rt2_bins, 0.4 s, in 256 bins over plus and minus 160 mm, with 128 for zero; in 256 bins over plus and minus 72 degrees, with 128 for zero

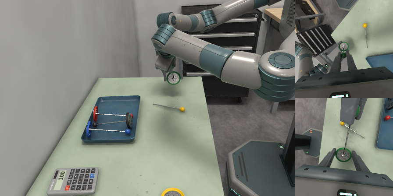R 614 136 99, -12 16 -98, 99 11 -10, 67. L 612 234 196, 2 -71 -70, 38 66 -65, 20. Camera 508 1147 609, 20 -83 -52, -98 -19 -7

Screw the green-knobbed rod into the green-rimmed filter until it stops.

0 128 128 128 128 128 128 142 129 128 127 128 128 128 190
